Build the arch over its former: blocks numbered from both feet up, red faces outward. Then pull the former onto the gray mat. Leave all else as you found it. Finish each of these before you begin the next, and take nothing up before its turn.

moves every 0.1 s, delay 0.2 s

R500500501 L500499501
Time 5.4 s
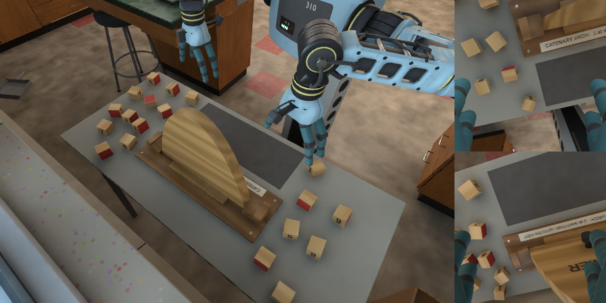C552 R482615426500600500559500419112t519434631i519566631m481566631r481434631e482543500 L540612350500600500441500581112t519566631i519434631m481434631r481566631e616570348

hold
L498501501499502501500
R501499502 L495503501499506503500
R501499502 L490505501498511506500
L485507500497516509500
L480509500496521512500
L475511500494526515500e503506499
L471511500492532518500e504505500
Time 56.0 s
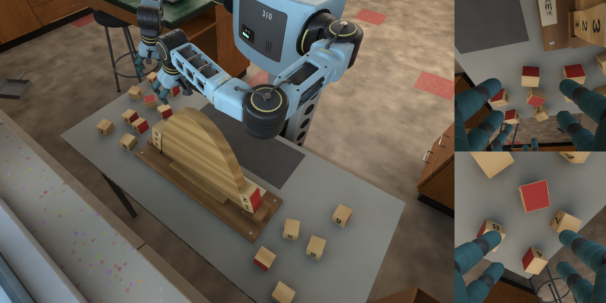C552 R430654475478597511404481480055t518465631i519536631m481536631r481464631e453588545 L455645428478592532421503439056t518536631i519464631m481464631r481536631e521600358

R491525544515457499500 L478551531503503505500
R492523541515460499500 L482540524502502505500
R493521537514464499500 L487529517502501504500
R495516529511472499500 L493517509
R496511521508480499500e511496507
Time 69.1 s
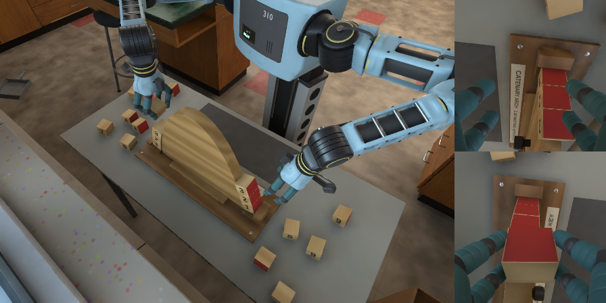C552 R450637399499600502559499581040t518472631i519528631m481528631r481472631e438582474 L538652343472594519446501416068t518542631i519458631m481458631r481542631e623580356

hold
hold
hold
hold
hold
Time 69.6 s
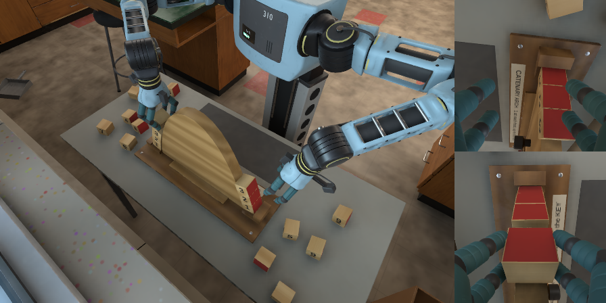C552 R452642397499600501563500578040t518472631i519528631m481528631r481472631e439584472 L538652343472594519446501416068t518542631i519458631m481458631r481542631e623580356

hold
R499500502
R499500503 L499499502
hold
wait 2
R501505501
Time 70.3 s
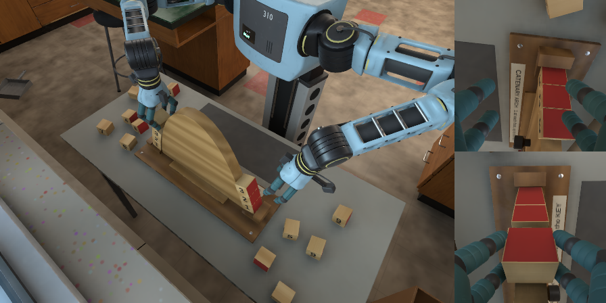C552 R451642397499600501562500578040t518472631i519528631m481528631r481472631e438584472 L537652343472594519446501416068t518542631i519458631m481458631r481542631e623580356

R502511501
R501514501
R500513502
R500509502
Rt500507499i500490498m500490498r500510498
R500502502t500502499i500497499m500497499r500503499
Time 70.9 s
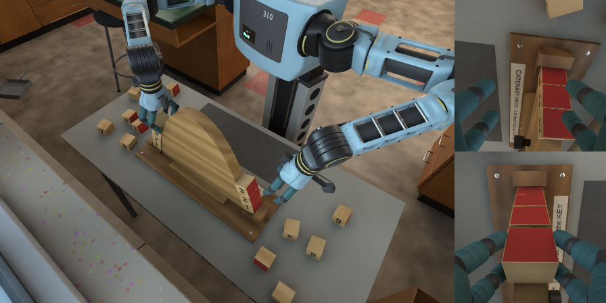C552 R452647397499600501562500578040t518472631i519528631m481528631r481472631e438586472 L537652343472594519446501416068t518542631i519458631m481458631r481542631e623580356

R500501502500499501500t500499500i500501500m500501500r500499500
Rt500497500i500503500m500503500r500497500
Rt500495500i500505500m500505500r500495500
Rt500486500i500514500m500514500r500486500
R500499501t500488500i500511500m500512500r500488500
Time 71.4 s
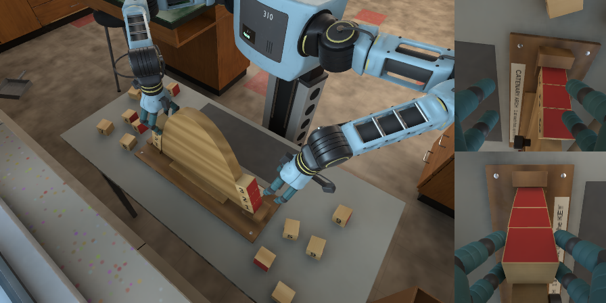C552 R452648397499600501562500579045t518470631i519531631m481530631r481470631e438586472 L537652343472594519446501416068t518542631i519458631m481458631r481542631e623580356

Rt500492500m500508500r500492500
hold
Ri500501500
hold
hold
R500491502
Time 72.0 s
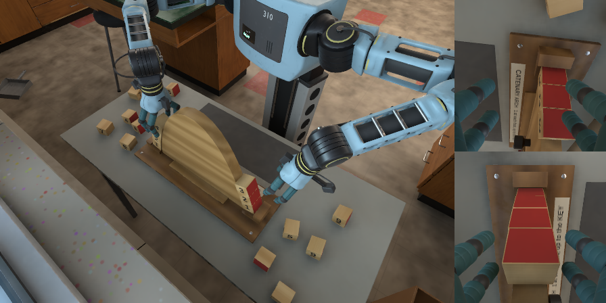C552 R452648397499600501562500579068t518458631i519542631m481541631r481458631e438586472 L537652343472594519446501416068t518542631i519458631m481458631r481542631e623580356

R500481502
R500466504500498500500
R499455507500494500500
R495449518502483501500
R491447528503473501500
R488449537504465502500
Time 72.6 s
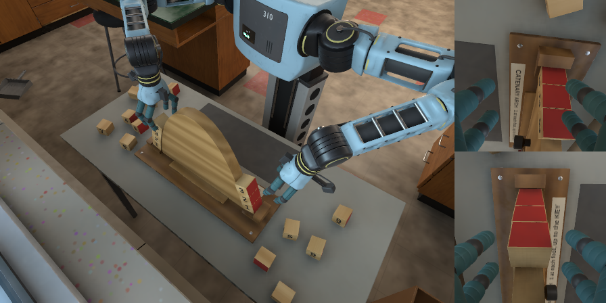C552 R451636399498600501559500581068t518458631i519542631m481541631r481458631e438580474 L537652343472594519446501416068t518542631i519458631m481458631r481542631e623580356

R487451541505461501500
R487456539506462501500
R488462535506466501500e500479524
R491471527505474501500e502478520
R494479520503481500500e503481514
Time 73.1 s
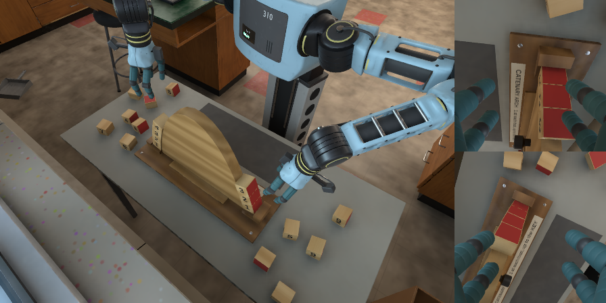C552 R446616413495600504513496599068t518458631i519542631m481542631r481458631e436572486 L537651343472594519446501416068t518542631i519458631m481458631r481542631e623580356

R497488512502489500500e502490508
R498494507
hold
R500499502
hold
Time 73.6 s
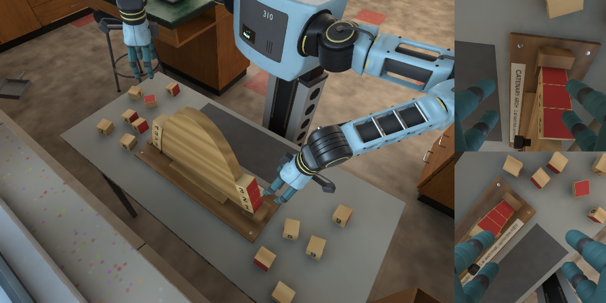C552 R444609419493600506491493599068t518458631i519542631m481542631r481458631e437568490 L537652343472594519446501416068t518542631i519458631m481458631r481542631e623580356

hold
hold
B500500501
B504501510
B510502527
B515503544
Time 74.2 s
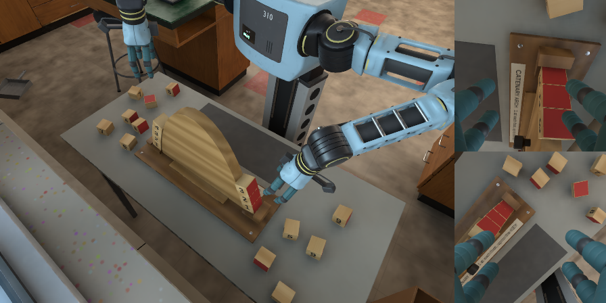C552 R444609418493600506490493599068t518458631i519542631m481542631r481458631e436568489 L538651343472594518447500415068t518542631i519458631m481458631r481542631e624580357

B519504556
B521505561
B521505558
B517504549
B512503533
